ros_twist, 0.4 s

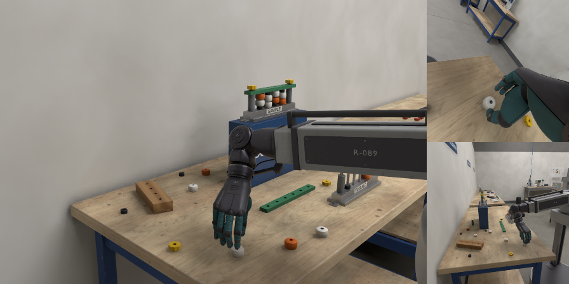R 515 -15 49, 0 0 -100, -8 100 0, 44, tips 15 18 122, 21 77 123, 4 77 123, -12 78 119, -28 79 107. Base. Camera 209 807 526, 39 -88 -27, -91 -41 0

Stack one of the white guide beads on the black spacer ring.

twist: {linear: {x: 0.002, y: 0.001, z: -0.069}, angular: {x: 0.00, y: 0.00, z: 0.00}}
gripper: {position: 0.034}
thumb: {thumb_x: 0.000, thumb_y: 0.017, thumb_z: 0.000}
index: {index_x: 0.000, index_y: -0.017, index_z: 0.000}
middle: {middle_x: 0.000, middle_y: -0.017, middle_z: 0.000}
ring: {ring_x: 0.000, ring_y: -0.017, ring_z: 0.000}
little: {little_x: 0.001, little_y: -0.012, little_z: 0.003}
cmd_vel: {linear: {x: 0.000, y: 0.000}, angular: {z: 0.000}}
